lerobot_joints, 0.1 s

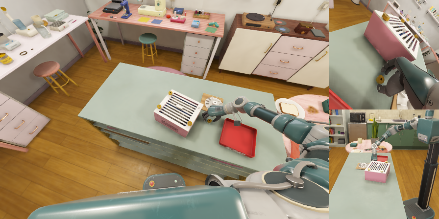R joints 38 65 -71 75 123 -46 -90, 452 -339 24, 1 0 -100, 33 94 0, 39, tips 15 20 125, 24 74 126, 6 73 126, -10 41 65, -22 39 59. Torso joints 821. Base. Head -5 58. Camera 122 -12 728, 53 -4 -85, -9 -100 0
{"j1.pos": 38.1, "j2.pos": 65.3, "j3.pos": -71.2, "j4.pos": 75.1, "j5.pos": 122.6, "j6.pos": -46.2, "j7.pos": -90.2, "grip.pos": 40, "thumb_x.pos": 14.8, "thumb_y.pos": 20.0, "thumb_z.pos": 124.9, "index_x.pos": 24.3, "index_y.pos": 73.5, "index_z.pos": 125.8, "middle_x.pos": 6.0, "middle_y.pos": 73.5, "middle_z.pos": 125.7, "ring_x.pos": -10.0, "ring_y.pos": 41.5, "ring_z.pos": 64.5, "little_x.pos": -21.5, "little_y.pos": 39.3, "little_z.pos": 59.0, "t1.pos": 821.5, "forward.pos": 0.0, "left.pos": 0.0, "turn_left.pos": 0.0, "pan.pos": -4.9, "tilt.pos": 58.0}

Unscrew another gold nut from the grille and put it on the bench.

{"j1.pos": 39.1, "j2.pos": 69.3, "j3.pos": -70.9, "j4.pos": 81.1, "j5.pos": 121.1, "j6.pos": -44.5, "j7.pos": -83.7, "grip.pos": 40, "thumb_x.pos": 14.9, "thumb_y.pos": 19.6, "thumb_z.pos": 124.9, "index_x.pos": 24.2, "index_y.pos": 73.6, "index_z.pos": 125.8, "middle_x.pos": 6.0, "middle_y.pos": 73.6, "middle_z.pos": 125.7, "ring_x.pos": -10.0, "ring_y.pos": 40.5, "ring_z.pos": 65.4, "little_x.pos": -21.3, "little_y.pos": 39.4, "little_z.pos": 59.2, "t1.pos": 821.5, "forward.pos": 0.0, "left.pos": 0.0, "turn_left.pos": 0.0, "pan.pos": -4.8, "tilt.pos": 57.8}
